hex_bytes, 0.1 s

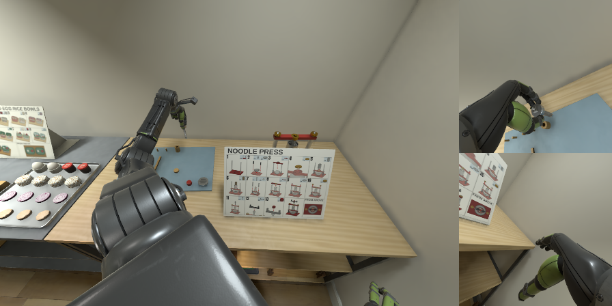R 356 575 27, 46 81 36, 64 -58 50, 96, tips 15 -12 123, 21 106 124, 4 106 125, -13 107 122, -28 104 102. L -249 448 710, -1 100 1, 14 1 -99, 22, tips 15 -29 124, 24 -65 125, 6 -66 125, -10 -43 56, -22 -42 51. Base. Head 51 43. Camera 646, 0 68 74, 100 0 0

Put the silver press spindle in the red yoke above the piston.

7FF80380480080080000080080080080080080080080080080080080080080080091883177B800800800EF2800800800800800800800800800800800800800800800800800800800800
